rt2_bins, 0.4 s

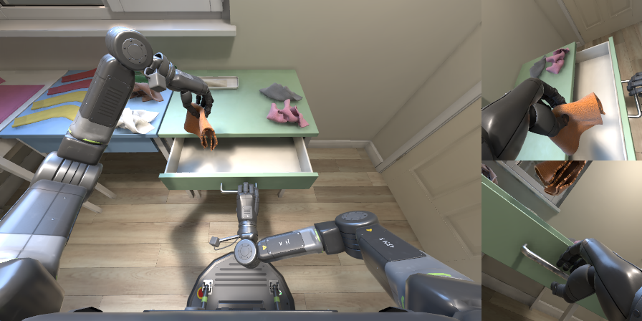R 406 -6 675, 74 1 -67, 67 -1 74, 29, tips 15 25 124, 21 69 125, 4 70 125, -13 69 121, -27 71 109. L 545 124 947, 0 0 -100, -50 87 0, 6, tips 14 -40 123, 21 -60 125, 4 -62 125, -13 -57 122, -28 -57 109. Base. Head 0 48. Camera 129 1 1291, 58 0 -82, 0 -100 0

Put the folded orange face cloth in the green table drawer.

0 122 127 134 127 129 128 162 128 125 128 128 131 128 129 130 128 128 130 128 128 131 128 129 124 125 125 126 123 255 128 128 128 128 128 128 128 128 128 128 128 128 128 128 128 128 128 128 128 128
